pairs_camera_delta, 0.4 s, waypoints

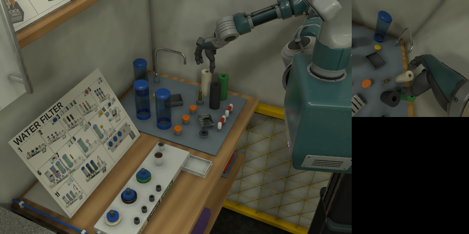R 118 -205 1477, 4 76 64, -53 -53 66, 65, tips 15 7 124, 23 87 125, 6 87 125, -10 40 66, -21 39 60. Base. Camera 962, -2 -77 -64

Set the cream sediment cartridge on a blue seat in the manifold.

position x=+13 y=-16 z=+45 rotation rx=-0.5 ry=+3.7 rz=+5.0 grip=+1 thumb thumb_x=+0 thumb_y=+0 thumb_z=+0 index index_x=+0 index_y=-1 index_z=+0 middle middle_x=+0 middle_y=+0 middle_z=+0 little little_x=+0 little_y=+0 little_z=+0
